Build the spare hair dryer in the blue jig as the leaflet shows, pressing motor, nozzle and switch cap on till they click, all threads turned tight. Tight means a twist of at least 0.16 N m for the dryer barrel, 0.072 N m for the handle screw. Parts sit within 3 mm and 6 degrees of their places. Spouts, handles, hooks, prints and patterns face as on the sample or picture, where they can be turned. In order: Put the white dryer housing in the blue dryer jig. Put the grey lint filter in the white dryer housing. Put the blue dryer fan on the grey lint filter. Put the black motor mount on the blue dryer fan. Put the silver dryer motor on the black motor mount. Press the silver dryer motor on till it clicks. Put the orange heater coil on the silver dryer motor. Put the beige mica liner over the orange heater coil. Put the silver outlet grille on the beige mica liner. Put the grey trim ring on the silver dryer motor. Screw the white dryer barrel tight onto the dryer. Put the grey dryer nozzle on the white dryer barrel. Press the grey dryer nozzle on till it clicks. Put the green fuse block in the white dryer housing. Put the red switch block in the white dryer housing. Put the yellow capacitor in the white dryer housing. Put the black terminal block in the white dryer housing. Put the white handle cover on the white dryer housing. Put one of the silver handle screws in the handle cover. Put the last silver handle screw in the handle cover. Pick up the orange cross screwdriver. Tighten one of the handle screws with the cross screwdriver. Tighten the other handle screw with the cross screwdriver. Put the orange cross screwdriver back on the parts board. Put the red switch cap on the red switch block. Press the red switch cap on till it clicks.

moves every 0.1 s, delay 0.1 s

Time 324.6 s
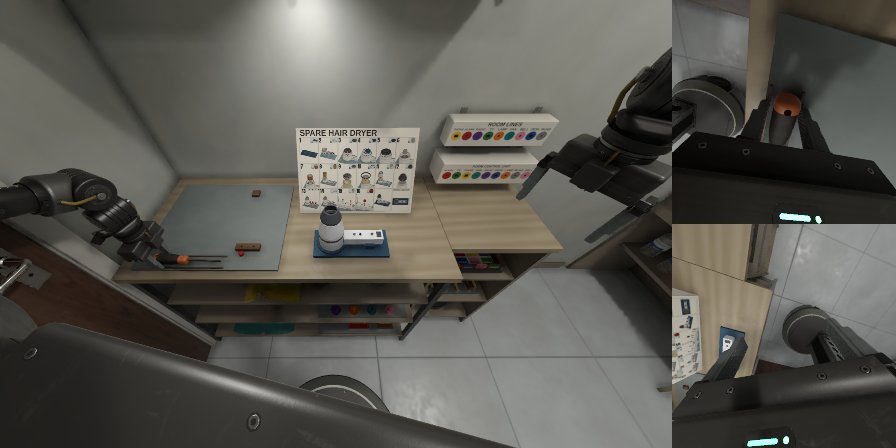C549 R597575321500600500553500415110e624491265 L363654341502600500500500600042e353551290

hold
L500495500500500502500
L499489500
L501481500500499501500
L503473500500497500500
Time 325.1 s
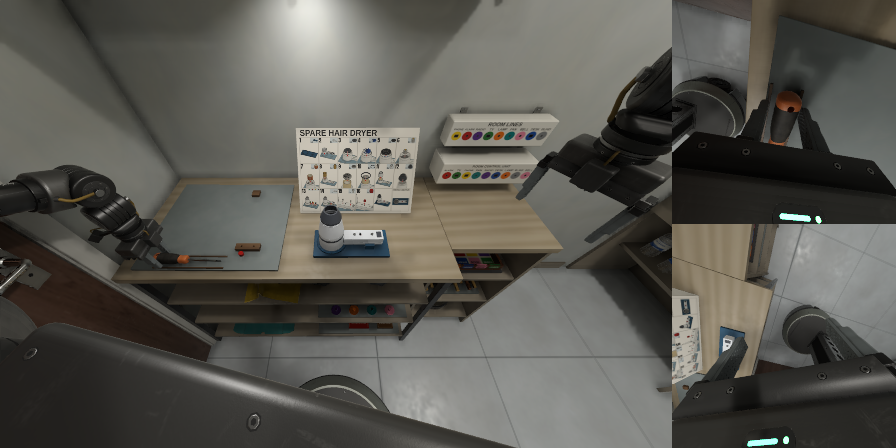C549 R597575321500600500553500415110e624491265 L363651341500600500499500600042e352551290

L508471500500493500500
L513476500500487500485
L516483500499483500500
L517488501499481500500
L516491501500481500500
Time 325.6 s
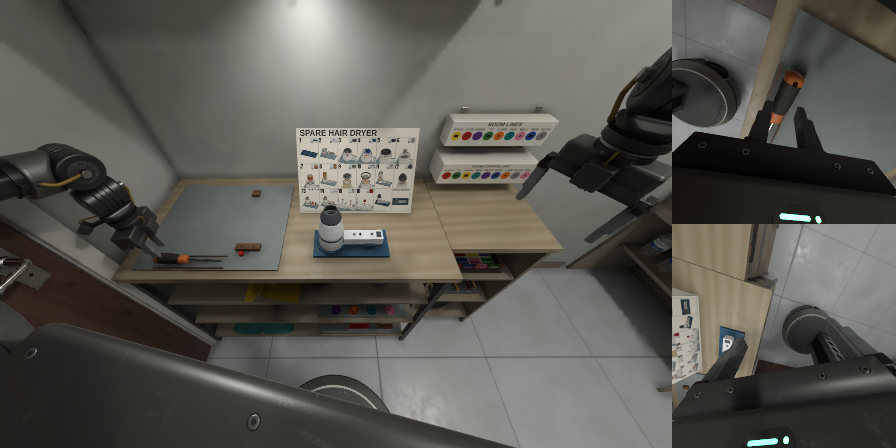C549 R597575321500600500553500415110e624491265 L368639342500600500479500598027e351548287

L515493501500481500500
L514494501500481500500
L515496501499481500500
L517498501500481500500
L520499502500481500500
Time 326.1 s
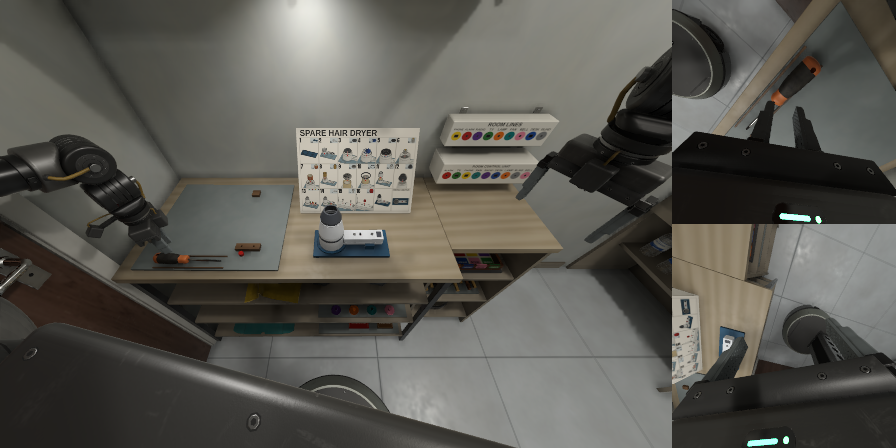C549 R597575321500600500553500415110e624491265 L376636343500600500447500585027e353547290

L522500502500481500500e506495511
L525501502500481500500
L527502503500481500500
L529503504500481500500
L531504504500481499500
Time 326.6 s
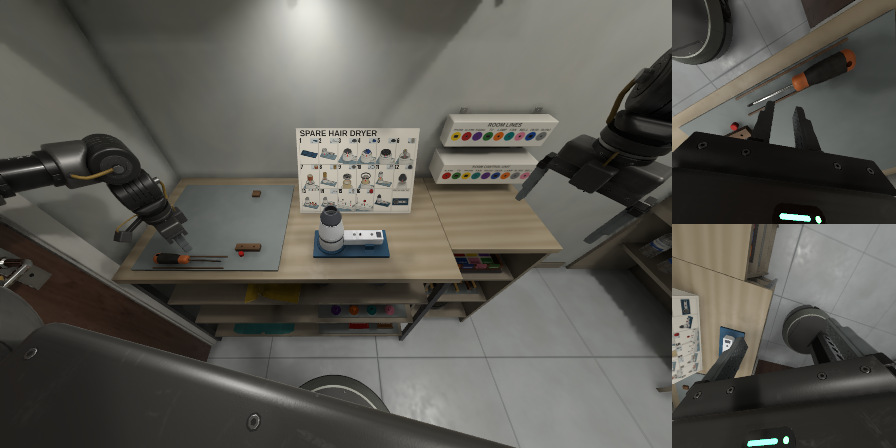C549 R597576321500600500553500415110e624491265 L389637344499600500421499562027e356546297

L532505504500481499500
L532506504500481500500
L532506504500482500500
L532507504500482500500e519499522
L533509504500481500500
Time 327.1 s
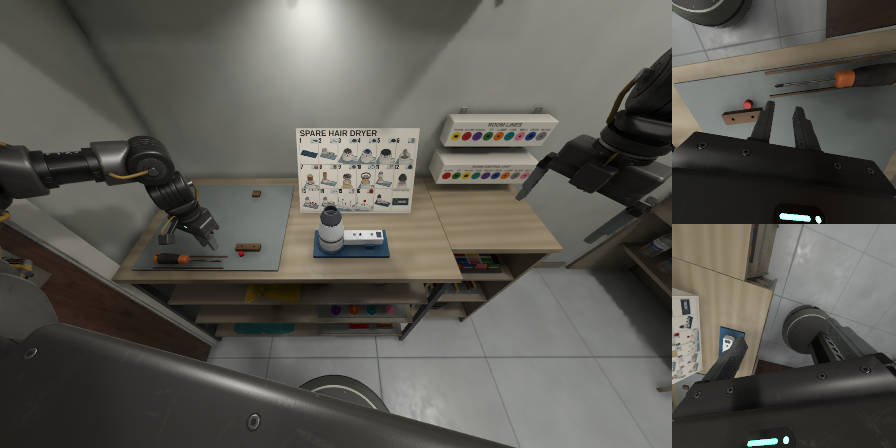C549 R597576321500600500553500415110e624491265 L405640346500600500405500532027e364547307

L531512504500481500500
L530516503500481499500
L524517503500485499500
L514516502500491500500
L507512501500496500500
